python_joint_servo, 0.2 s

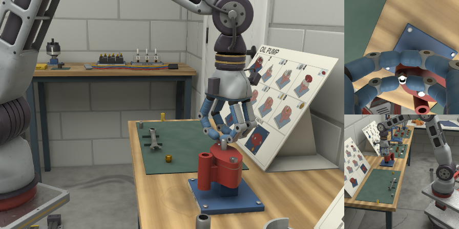R joints 74 20 98 0 62 40, 466 -516 99, 0 0 -100, -42 -91 0, 0, tips 18 -8 130, 18 5 130, -18 12 131, -18 -11 131. Torso joints 231. Camera -215 -723 343, 87 42 -26, 44 -90 2
arm.servo_j([1.296, 0.357, 1.704, 0.003, 1.080, 0.704])
arm.gripper.move(0.000)
arm.move_thumb(0.018, -0.008, 0.130)
arm.move_index(0.018, 0.005, 0.130)
arm.move_middle(-0.018, 0.012, 0.131)
arm.move_ring(-0.018, -0.011, 0.131)
torso.move(0.231)

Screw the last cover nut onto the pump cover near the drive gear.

arm.servo_j([1.292, 0.352, 1.712, -0.001, 1.073, 0.641])
arm.gripper.move(0.007)
arm.move_thumb(0.018, -0.013, 0.130)
arm.move_index(0.018, 0.012, 0.131)
arm.move_middle(-0.018, 0.013, 0.130)
arm.move_ring(-0.018, -0.013, 0.130)
